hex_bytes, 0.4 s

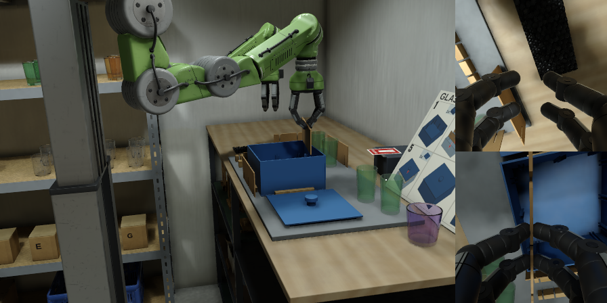R 210 267 1235, 0 100 0, -100 0 2, 0, tips 18 -6 146, 18 8 146, -18 7 146, -18 -6 146. L 145 281 1621, 0 100 0, 21 0 98, 22, tips 18 19 147, 18 -19 146, -18 -19 146, -18 19 147. Base. Camera 452, -1 26 96, 100 5 0

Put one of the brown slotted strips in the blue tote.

8037F58F07F880A675FFF8007BE82080086984180086F84780078D842800800800800800800D2A800800800800800800800800800800800800800800800
